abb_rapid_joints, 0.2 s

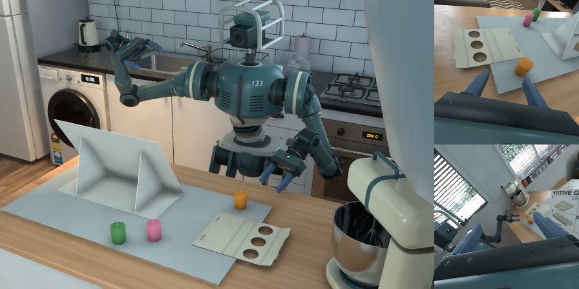R joints 24 70 35 112 -40 77 5, 323 -303 443, 39 92 -11, 81 -39 -43, 110. L joints 11 28 4 129 -131 82 -8, 475 220 99, 69 -43 -59, -54 -84 -1, 72. Torso joints 407. Base. Camera 1805 515 869, -85 -31 -42, -35 94 1
T_ROB_R: MoveAbsJ [23.7,69.7,35.3,111.9,-40.5,76.9,5.4], vmax, fine, tool0;
T_ROB_R: g_MoveTo 110.0;
T_ROB_L: MoveAbsJ [10.9,28.3,3.8,128.8,-131.0,82.0,-8.4], vmax, fine, tool0;
T_ROB_L: g_MoveTo 71.7;
Set_torso [406.6];
Set_base [0.0,0.0,0.0];

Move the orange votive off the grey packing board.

T_ROB_L: MoveAbsJ [12.5,26.2,-0.9,129.4,-135.4,82.0,-5.7], vmax, fine, tool0;
Set_base [-0.1,0.1,0.0];
